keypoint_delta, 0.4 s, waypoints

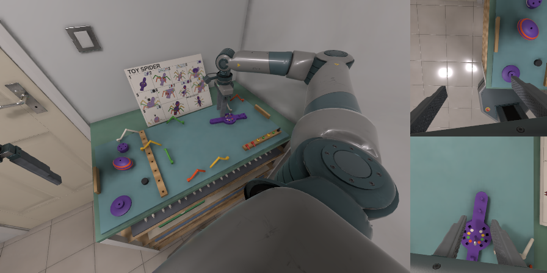R 84 496 608, 0 100 0, -25 0 97, 48. L -432 349 114, 0 100 0, 78 0 63, 128. Base. Head -39 49. Camera 1382, 0 76 65, 100 0 0

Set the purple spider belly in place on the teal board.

R499558500 L500500500 B500500500 E501500
